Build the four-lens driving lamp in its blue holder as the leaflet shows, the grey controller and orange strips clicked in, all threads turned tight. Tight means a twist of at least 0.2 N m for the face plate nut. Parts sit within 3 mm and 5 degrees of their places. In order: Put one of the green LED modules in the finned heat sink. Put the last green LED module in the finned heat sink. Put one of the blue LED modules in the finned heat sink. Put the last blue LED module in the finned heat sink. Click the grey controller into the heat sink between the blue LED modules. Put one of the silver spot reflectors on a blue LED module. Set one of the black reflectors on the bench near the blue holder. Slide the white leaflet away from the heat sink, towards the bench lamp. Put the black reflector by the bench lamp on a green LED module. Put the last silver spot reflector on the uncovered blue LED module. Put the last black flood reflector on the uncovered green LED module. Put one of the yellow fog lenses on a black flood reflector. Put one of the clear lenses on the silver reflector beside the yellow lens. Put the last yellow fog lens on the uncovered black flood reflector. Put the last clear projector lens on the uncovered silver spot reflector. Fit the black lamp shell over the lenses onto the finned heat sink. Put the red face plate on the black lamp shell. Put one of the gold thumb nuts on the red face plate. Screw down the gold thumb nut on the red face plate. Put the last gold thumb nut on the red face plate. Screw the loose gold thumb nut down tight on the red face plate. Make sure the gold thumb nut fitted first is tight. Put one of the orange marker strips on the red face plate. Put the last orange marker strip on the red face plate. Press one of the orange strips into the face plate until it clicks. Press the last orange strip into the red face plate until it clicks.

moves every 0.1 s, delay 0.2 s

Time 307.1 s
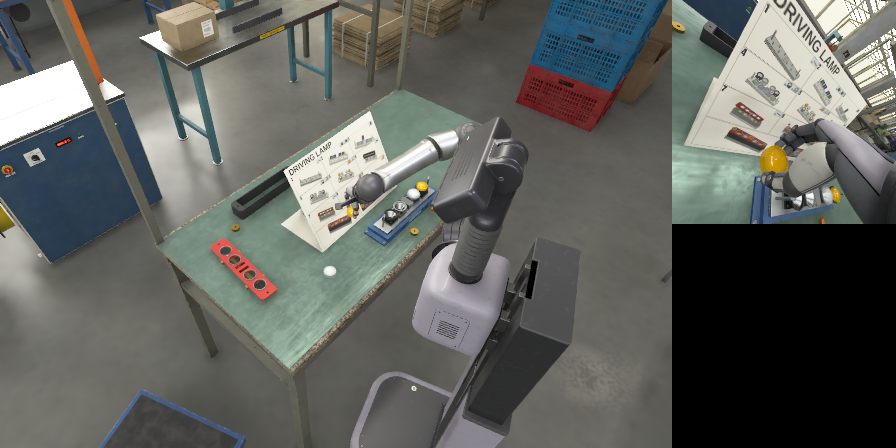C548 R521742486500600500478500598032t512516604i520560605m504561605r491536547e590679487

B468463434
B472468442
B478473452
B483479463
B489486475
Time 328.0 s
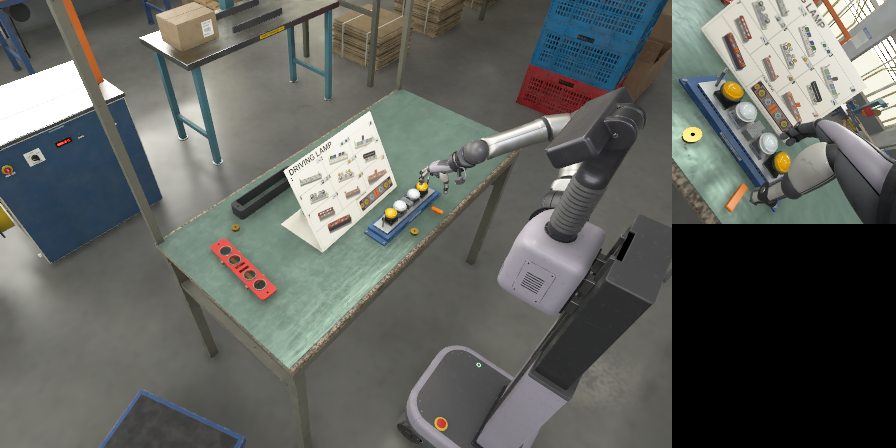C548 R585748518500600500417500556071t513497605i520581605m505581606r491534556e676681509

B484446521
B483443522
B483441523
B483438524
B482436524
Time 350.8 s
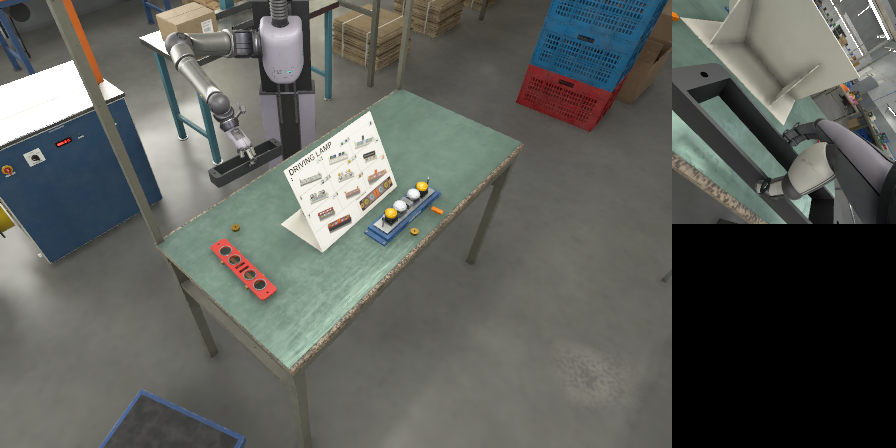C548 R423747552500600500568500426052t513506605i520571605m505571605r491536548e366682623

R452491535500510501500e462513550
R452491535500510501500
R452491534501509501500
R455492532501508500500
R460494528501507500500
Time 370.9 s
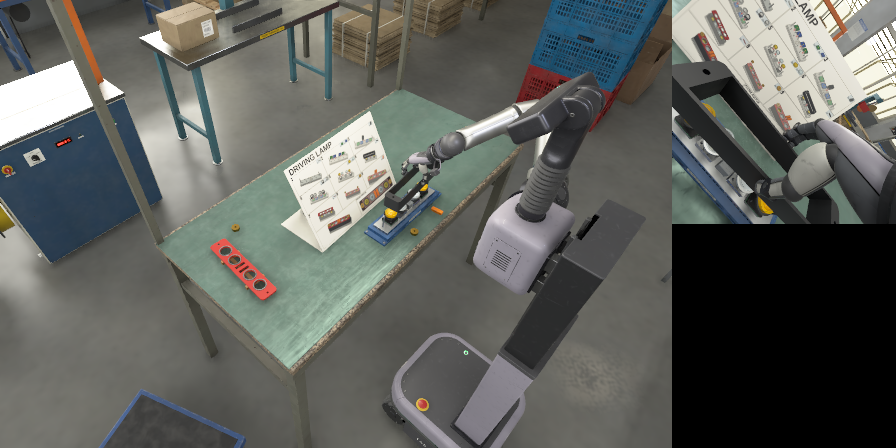C548 R566746523501600501422500563052t513506604i520570605m505570606r491536547e655678522

R499503498
hold
hold
hold
Rt503530495i499486499
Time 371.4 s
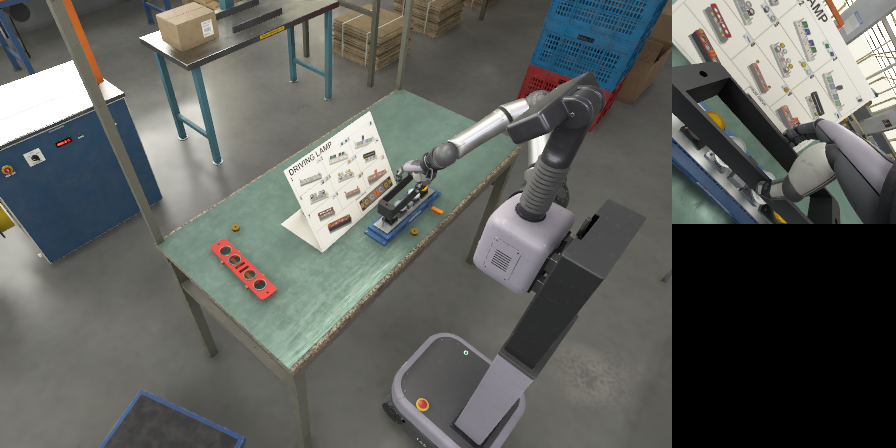C548 R563750520501600502425499566052t511506604i520570605m505571606r491536547e647676523

hold
hold
R500500499500501500500
R500501499499502500500
R500502499499502500500
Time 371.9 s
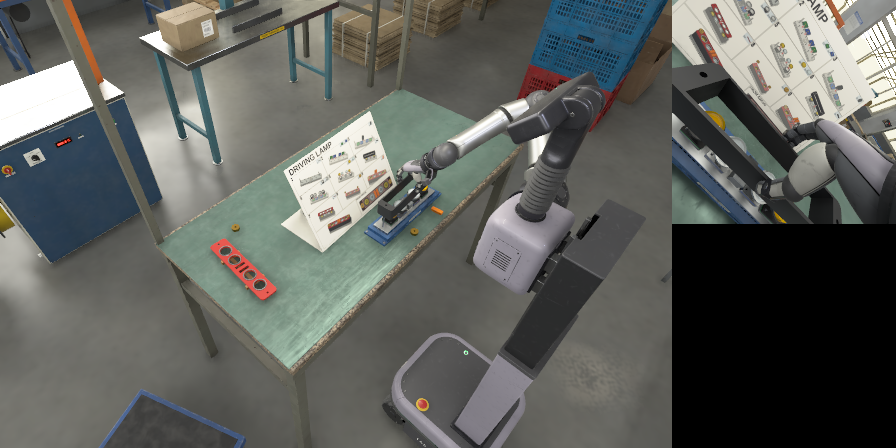C548 R563750520501600502425499566052t512506604i520570605m505571606r491536547e648676523

R500503498499502500500
R500504498
R500505498
hold
hold
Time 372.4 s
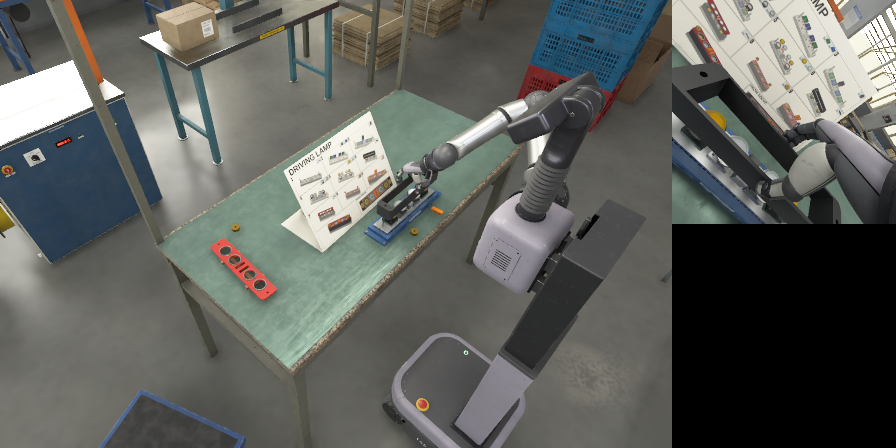C548 R563752520501600501427500568052t512506604i520570605m505571606r491536547e647677523

Rt504530495i499485498
hold
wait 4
R500501499500500501500
R500503499
R500504499
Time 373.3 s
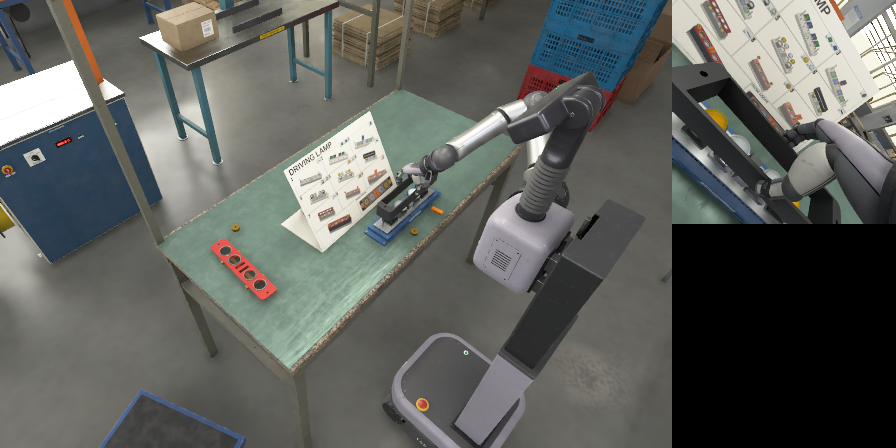C548 R563752520501600501427500568052t513506604i520570605m505571606r491536547e647677523

R499504499
R499503499
R500502499
R500501499
hold
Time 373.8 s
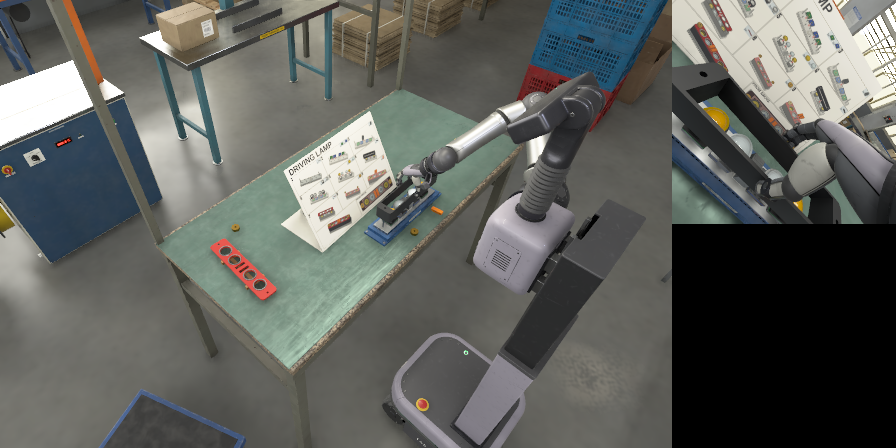C548 R563754520500600501427500568052t512506604i520570605m505570606r491536547e646678524

hold
hold
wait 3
R499503499
R499508499
R500514499
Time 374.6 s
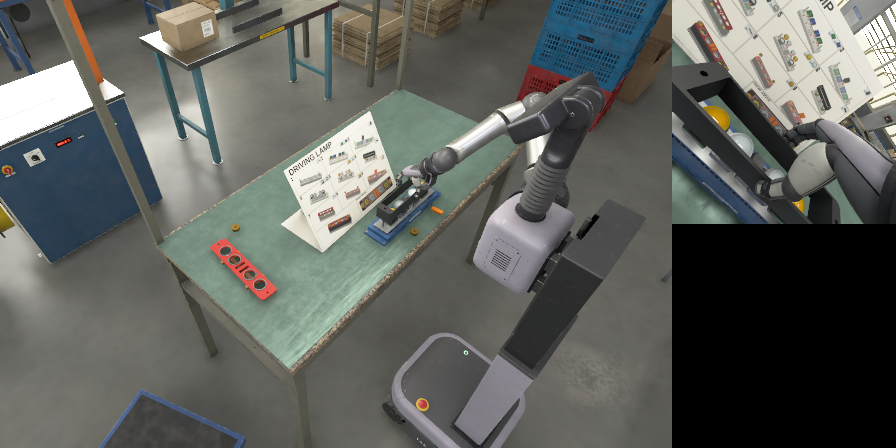C548 R563755520500600501427500568052t512506604i520570605m505570606r491536547e646679524

R500517499
R500519499
R499519499501500500500
R500517499
R500512499
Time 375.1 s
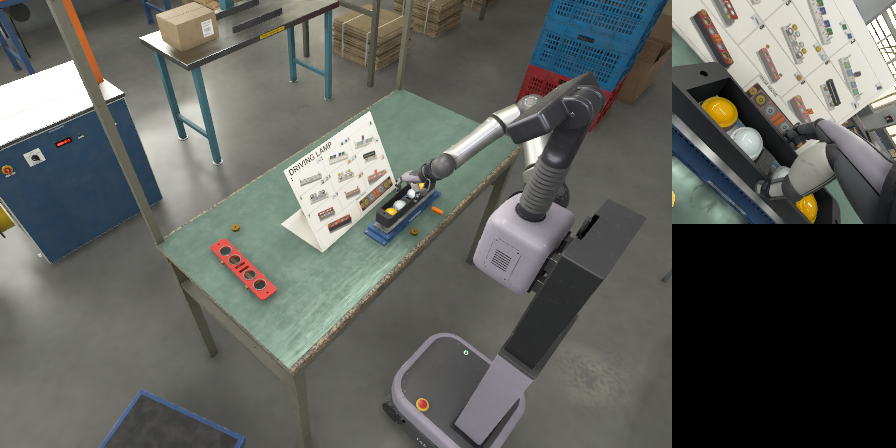C548 R564762520501600501427500568052t513506604i520570605m505570606r491536547e644681525

R500507499
hold
hold
hold
Rt502516499i499493500m500493499
Rt501500500i500500501m500499500
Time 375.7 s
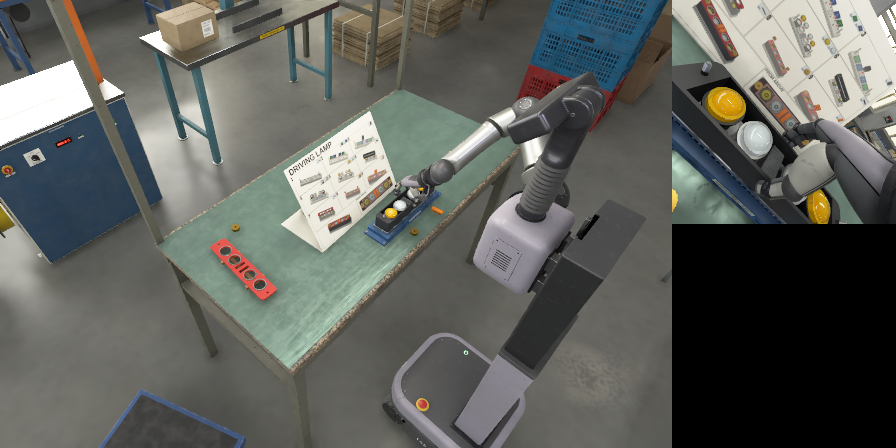C548 R563766520500600502427499568053t513505604i520570605m505571606r491536547e642683526

Rt500499500i500501500m500501500
Rt500497500i500502500m500503500
Rt500497500i500503500m500504500
Rt500493500i500508500m500508500r500499502
Rt500495500i500506500m500506500r500499504
Rt500498500r500500505
Rt500501500r500499505
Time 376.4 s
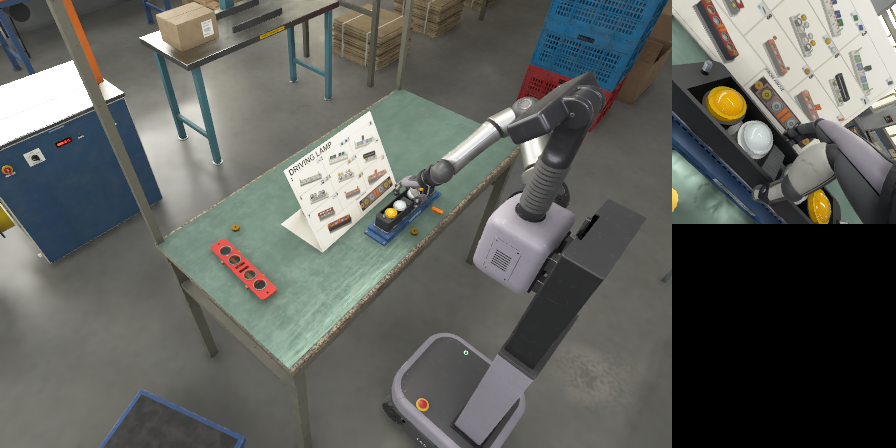C548 R564766520501600502427499568067t512499604i520577606m505578606r491535548e642684526

Rt500502500r500499504
Rr500499503
Rr500500502
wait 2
R499494499
R499486499
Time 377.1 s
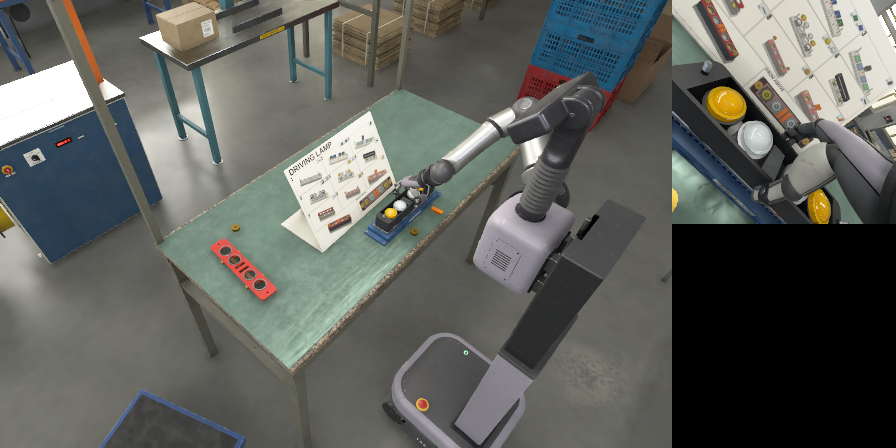C548 R564766520500600502427499568068t513499604i520579606m505580606r491534555e642684526

R499472499499500500500
R500459500499499500500
R498449502499494500500
R497446504499489500500t500498500i500502499m500502499e526484490
R494451506499484500500
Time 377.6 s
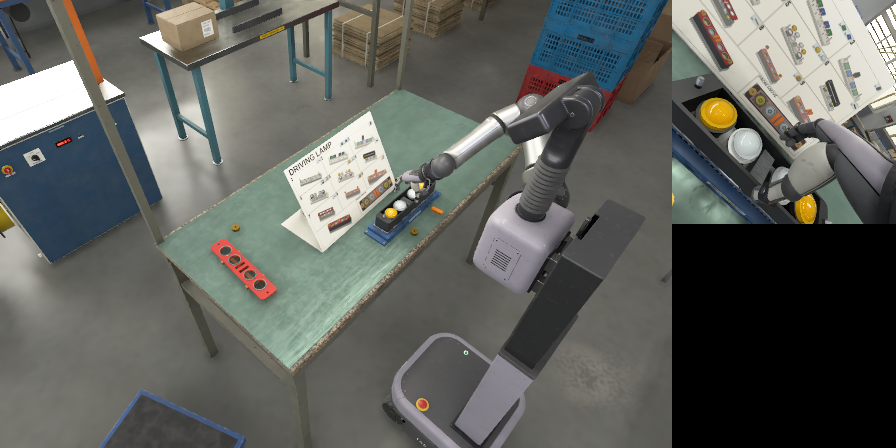C548 R563758520500600501427500568068t513499604i520579606m505580606r491534555e645680524

R493458508499481500500i500502500m500501500
R492465509500480500500
R493470508500481500500
R494478505500486500500
R496485503500490500500
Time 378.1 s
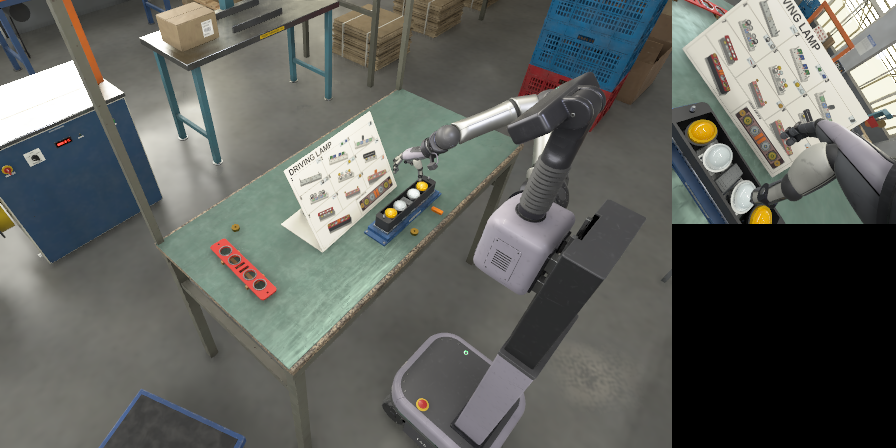C548 R561738523500600500413500550072t512497604i520582605m505581605r491534555e654674521

R498492501
hold
hold
hold
hold
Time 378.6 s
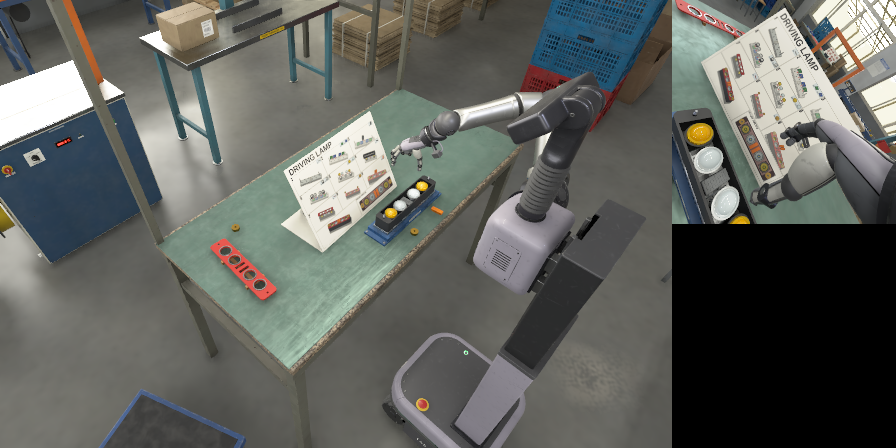C548 R560732525500600500407500537072t512497604i520582606m505581605r491534555e655674520

B501505503
B503513507
B506523513
B508533518
B510542523
B512550527
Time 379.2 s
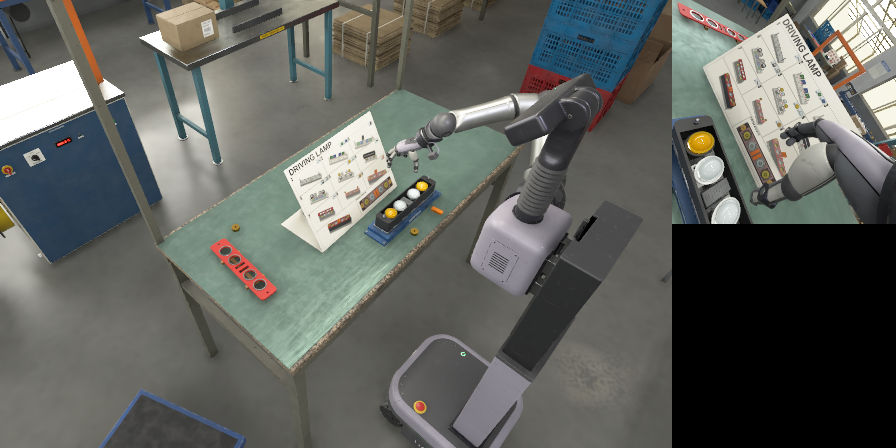C548 R554732521500600500406500535072t512497604i520582606m505581605r491534555e649674518

B513556530
B514561533
B514565536
B515568538
B515570538
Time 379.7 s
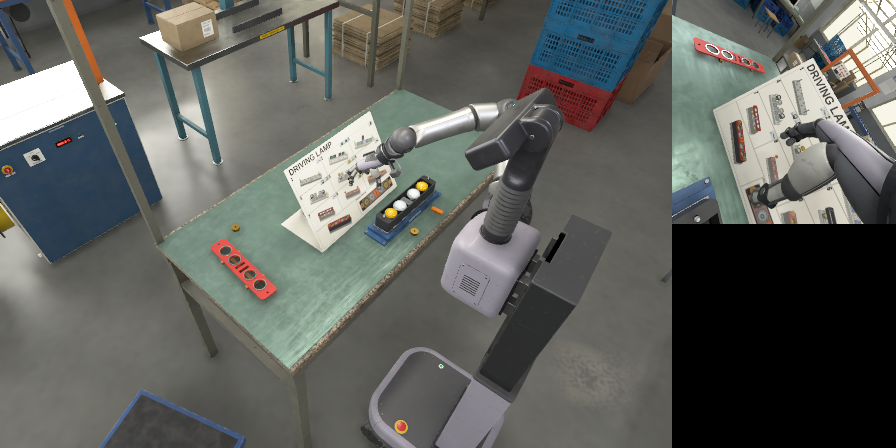C548 R521732498500600500403500526072t512497604i520582606m505581605r491534555e616674505

B516570538
B515568537
B515564536
B514560533
R501499500500500501500 B512555530
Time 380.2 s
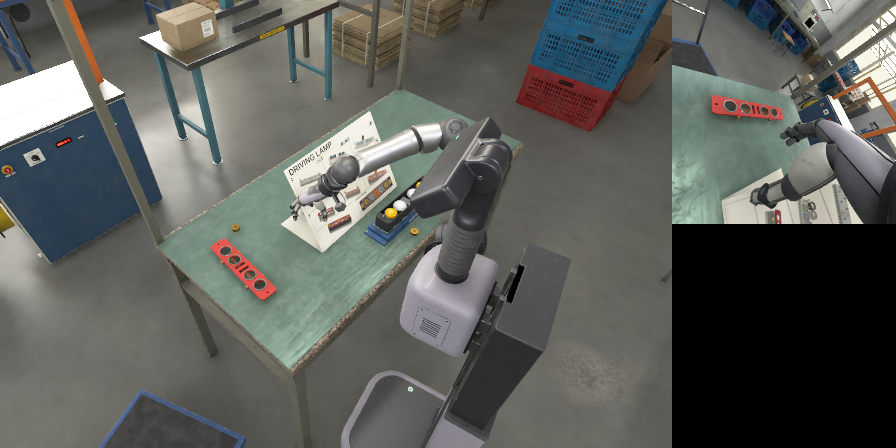C548 R480732462500600500401501512072t512497604i520582606m505581605r491534555e574674482

B511548526
B509539522
B508530517
B505521512
B503512506
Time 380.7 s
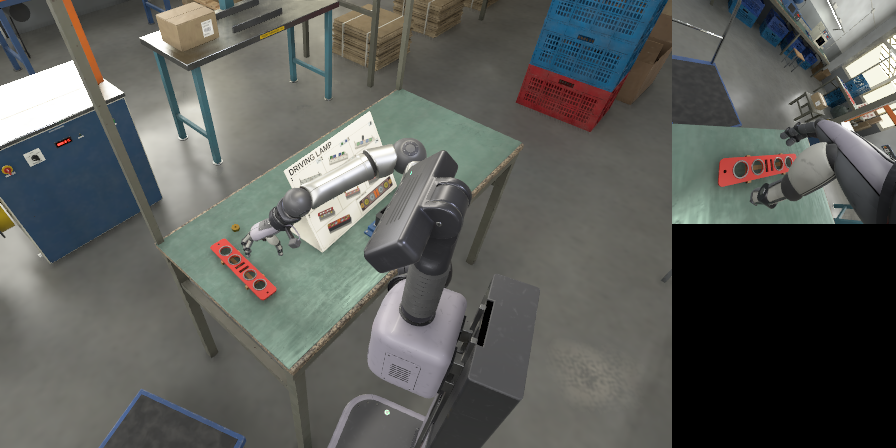C548 R453732431500600500400500502072t512497604i520582606m505581605r491534555e545674461

hold
R502499500
hold
hold
hold
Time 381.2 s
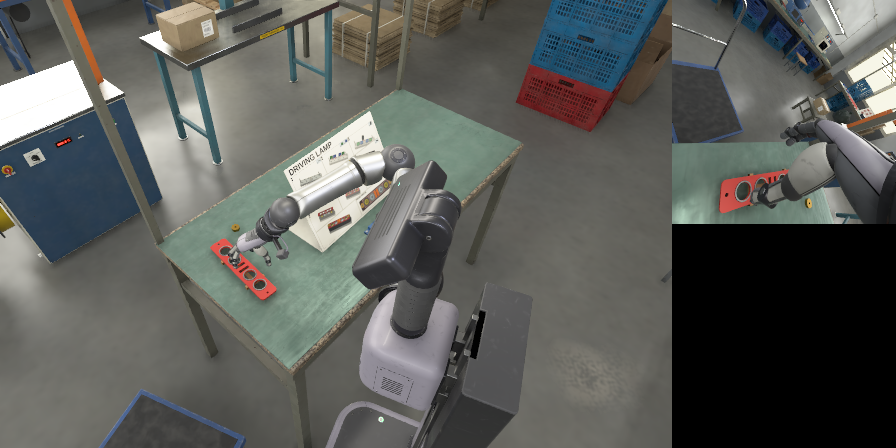C548 R448732425500600500400500500072t512497604i520582606m505581605r491534555e539674456

hold
hold
hold
R498503502500498500500
R496506506500495500500
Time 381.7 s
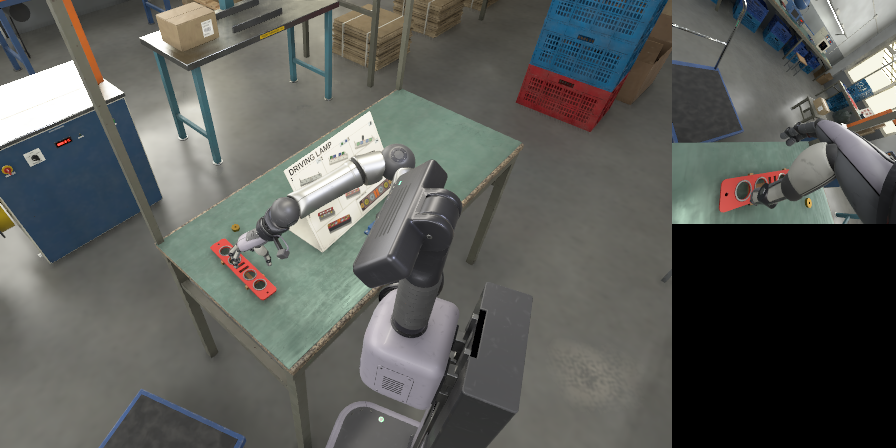C548 R448732425500600500400500500072t512497604i520582606m505581605r491534555e539674456

R491514514500490500500
R487520521500485500500
R484526526500480500500
R482529529500478500500
R481530530500477500500
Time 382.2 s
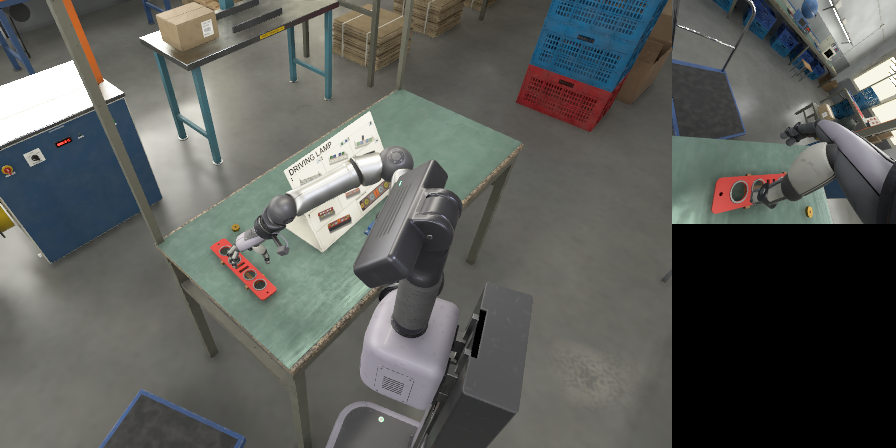C548 R446736429500600500401500490072t512497604i520582606m505581605r491534555e537677457

R481530531501477501500
R481530531501477501500
R482531531501477501500
R482533530501477500500
R482536529500477500500
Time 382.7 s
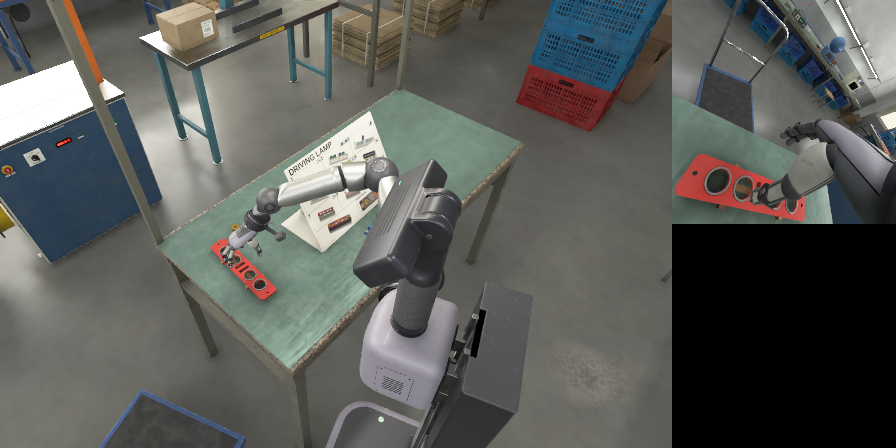C548 R438749442500600500409500458072t512497604i520582606m505581605r491534555e529688459

R485540523500481501500
R490543516500487501500
R495537508501493501500
R498527503
R500514501
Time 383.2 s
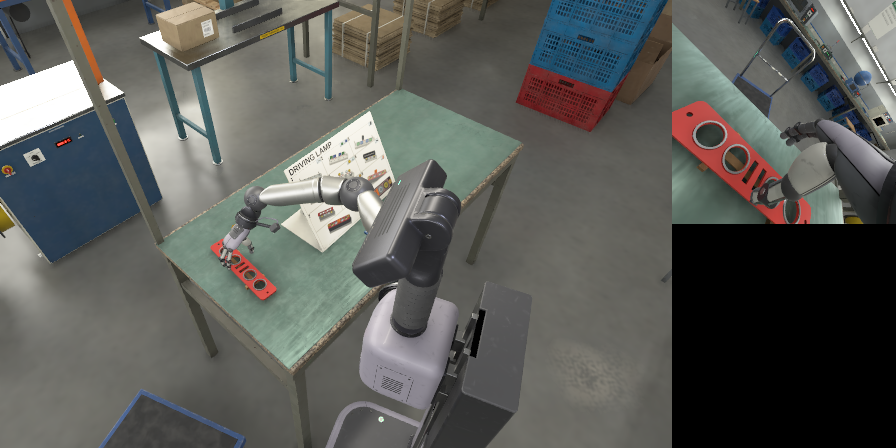C548 R431766454501600499426500433072t512497604i520582606m505581605r491534555e515702456

R501506500
hold
hold
R500499499
hold
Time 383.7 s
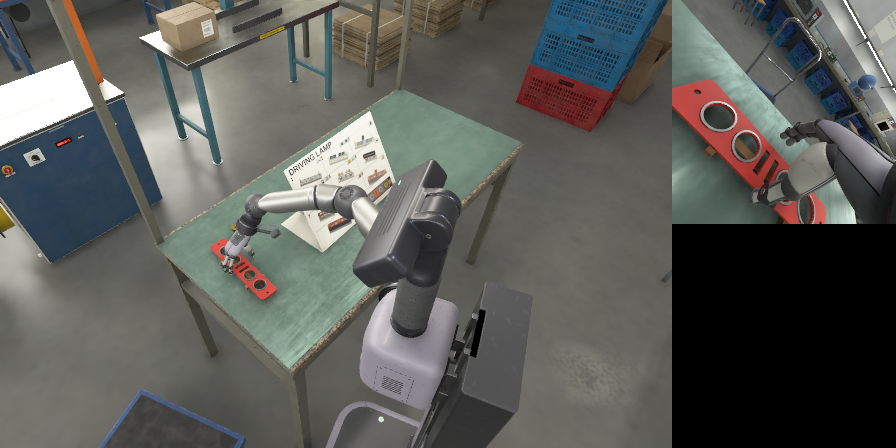C548 R430773455500600500428500431072t512497604i520582606m505581605r491534555e513706455

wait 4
R501501500
R501504502
R501508502
R501511501
R501511500
R501509499
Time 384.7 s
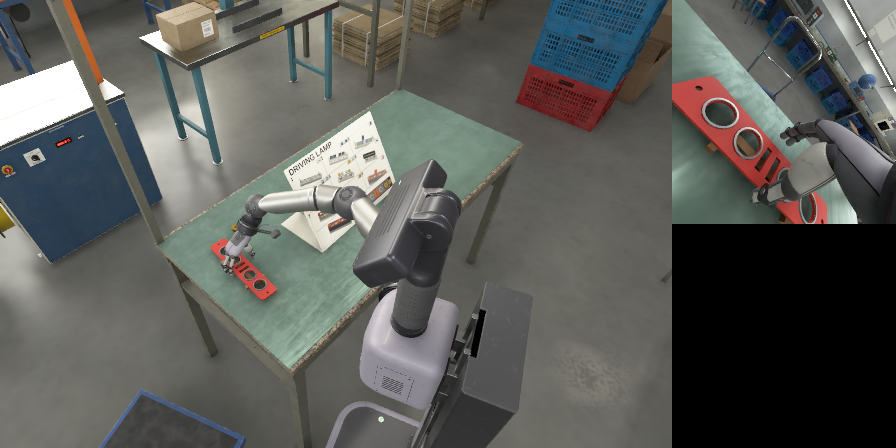C548 R430774456500600500428500431072t512497604i520582606m505581605r491534555e512707454

hold
R500502499
hold
Rt500505500i500497500m500496500
Rt500506500i500496500m500495500
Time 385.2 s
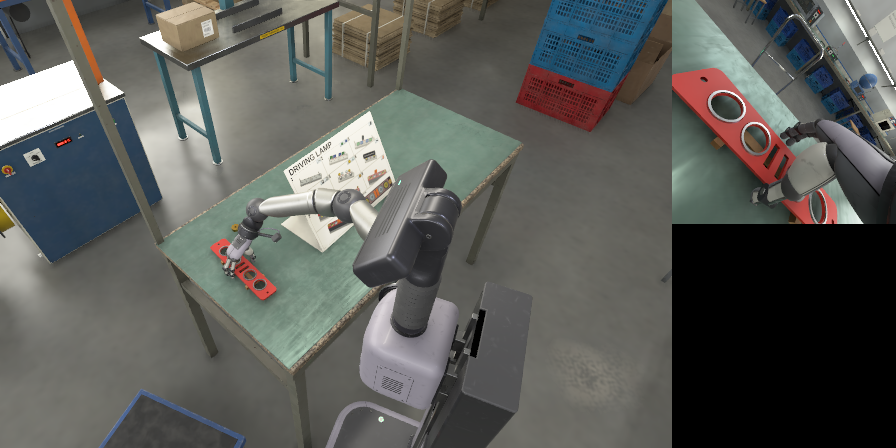C548 R430778456500600500428500431072t512497604i520582606m505581605r491534555e512709454

Ri500496500
Rt500505500i500496500m500495500
Rt500505500i500496500m500495500
Rt500505500i500496500m500495500
Rt500501500i500496500m500495500
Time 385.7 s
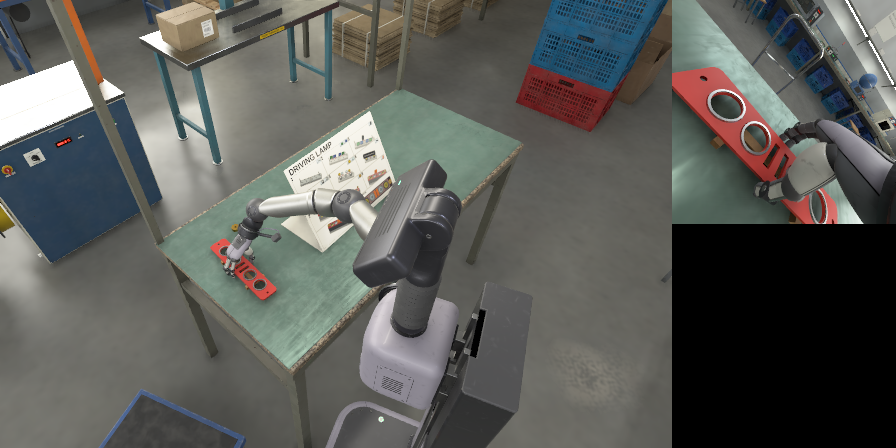C548 R430778456500600500428500431060t513503604i520577606m505576605r491534555e511709454

Ri500496500m500500499
Rt500506500i500499500m500498499
Rt501518499i499495500m500493499r500500499
Rt502529496i499489499m500487498r500500498
Rt502530495i499486499m499485498
Rt502530494i499485499m499484497r500500498
Rr500500498
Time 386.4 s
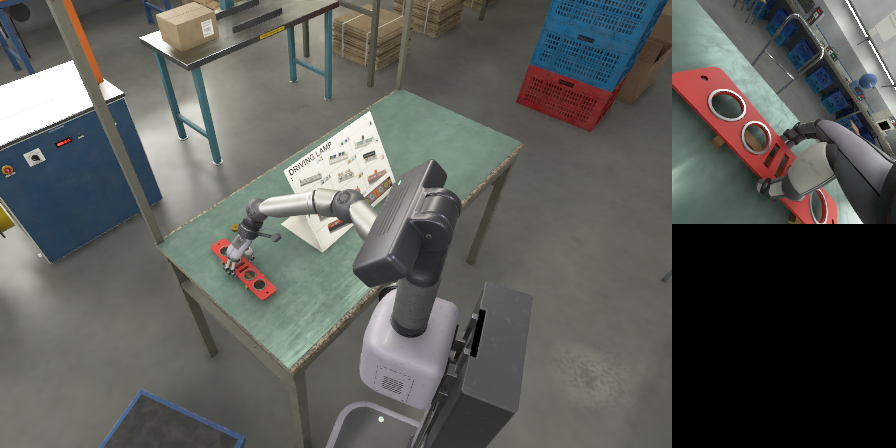C548 R430778456500600500428500431053t513507604i520573605m506573605r491534554e511709454

Rr500500498
Rr500500498
hold
Rt501530494m500484497r500501498
R501498499
R501493499
R501486499r500501498
R500473499e508491504
R501462497500501500500e509483507
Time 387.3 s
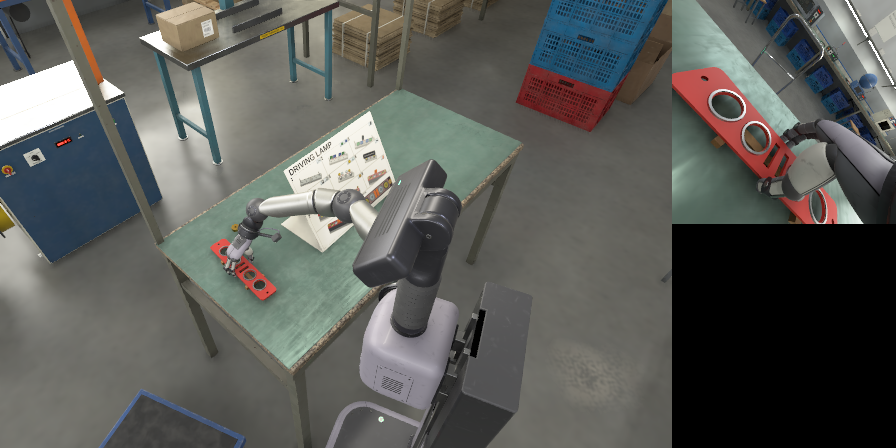C548 R430778456500600500428500431052t512508605i520572605m505572605r491535549e512709454

R504450494500504500500e517476509
R509445490500508500500
R514450484500513500500
R519458479500517500500
R521466476500519500500
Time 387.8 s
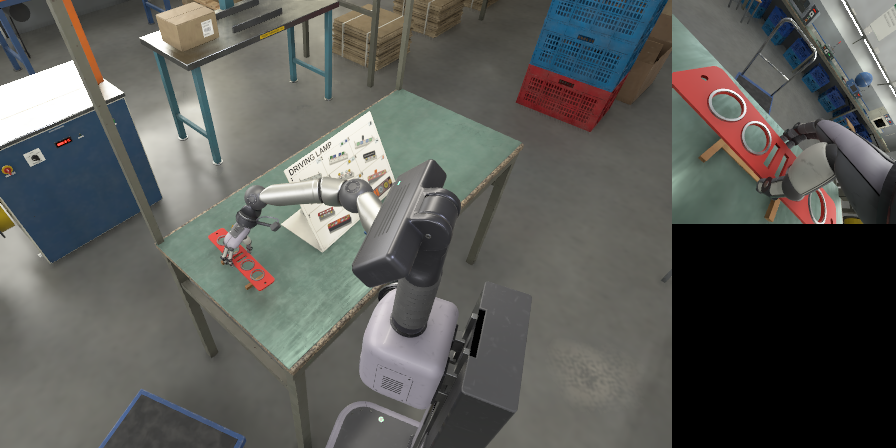C548 R431762455500600500425500434052t512508605i520572605m505572605r491536547e517701457

R522469475499520500500
R522471474499520500500
R522472474499521500500
R521472474500521500500
R521472475500521500500e525484499
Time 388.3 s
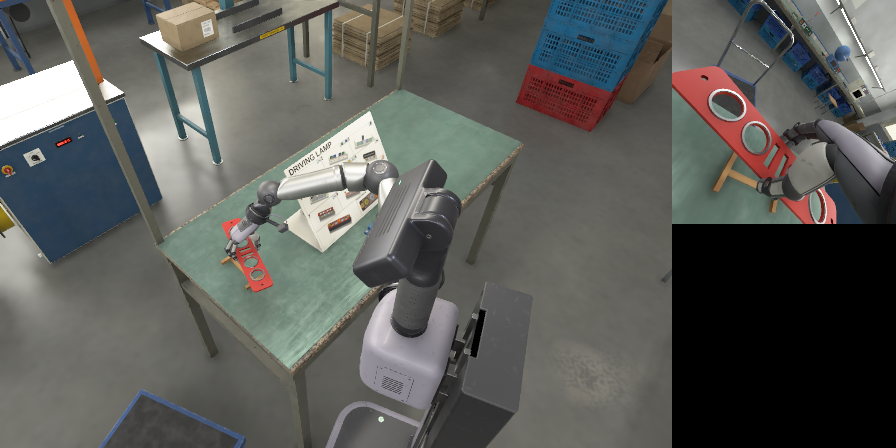C548 R440747446500600500410500457052t512508605i520572605m505572605r491536547e532689460

R521472475500521500500
R521472475499521500500
R521472475499521500500
R521472475500521499500
R522472475500521499500
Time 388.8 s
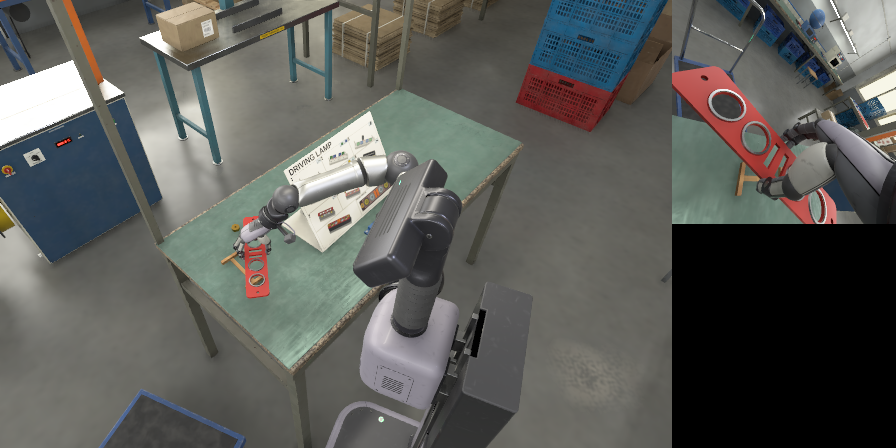C548 R449735435499600500401499486052t512508605i520572605m505572605r491536547e543681460

R521473475500520500500
R520474477500519500500
R517477480500517500500
R513482484500513499500
R509488489500509499500
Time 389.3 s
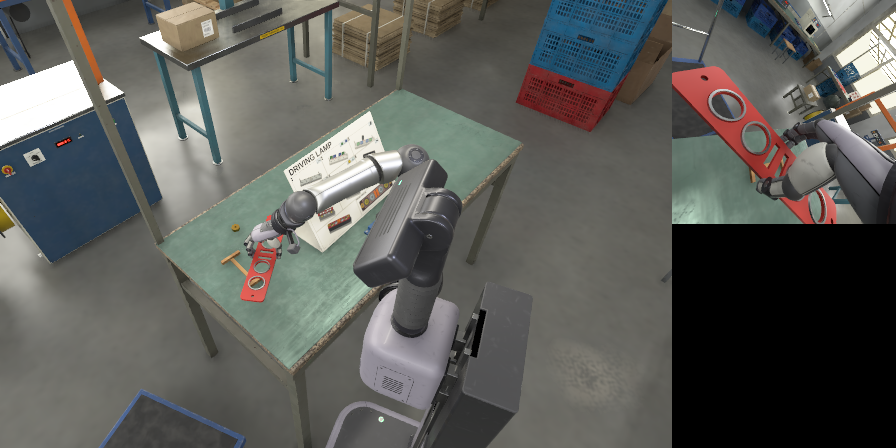C548 R458724425499600500401499517052t512508605i520572605m505572605r491536547e548675457

R505493493
R502496497500502500500
hold
hold
hold
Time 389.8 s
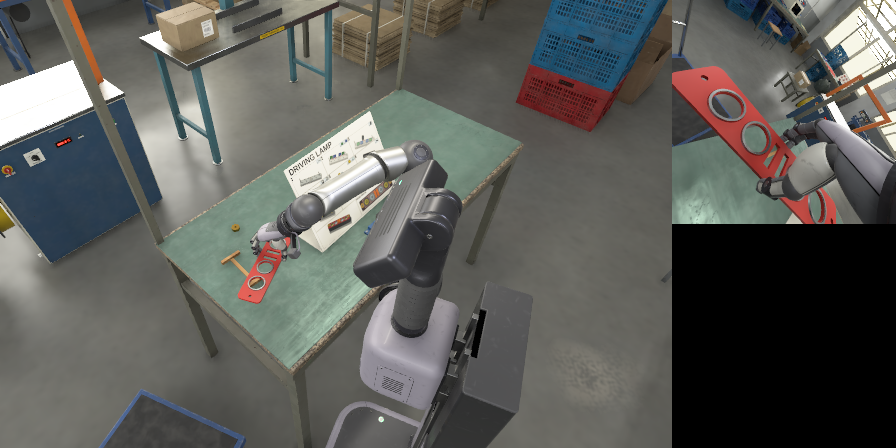C548 R462719421500600500404500530052t512508605i520572605m505572605r491536547e548670455

B501496494
B503490483
B504482470
R501500502 B505475459
B507469449
B508464439
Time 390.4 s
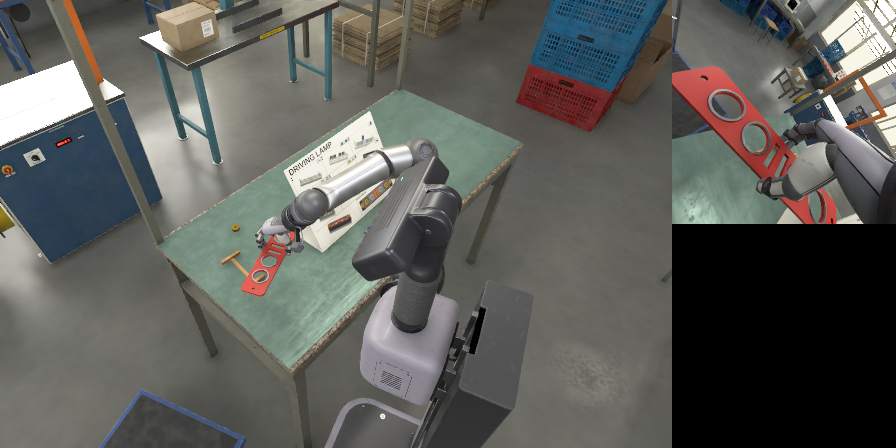C548 R466719428500600500406500534052t512508605i520572605m505572605r491536547e554670459

B509459431
B509455425
B509453421
B509452420
B509452420
